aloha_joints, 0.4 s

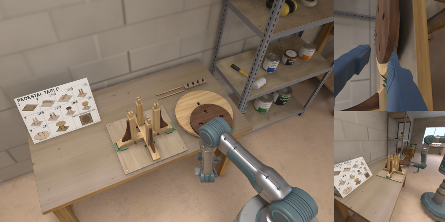R joints -11 83 107 40 -81 -73, 614 -50 805, 83 -49 -28, -15 29 -95, 36. Torso joints 315. Base. Camera -61 577 2247, 54 -29 -79, -45 -89 2
[-0.185, 1.449, 1.864, 0.693, -1.422, -1.280, 0.40, 0.315, 0.000, 0.000, 0.000]

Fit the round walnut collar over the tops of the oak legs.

[-0.122, 1.688, 1.668, 0.692, -1.736, -1.436, 0.40, 0.315, 0.000, 0.000, 0.000]
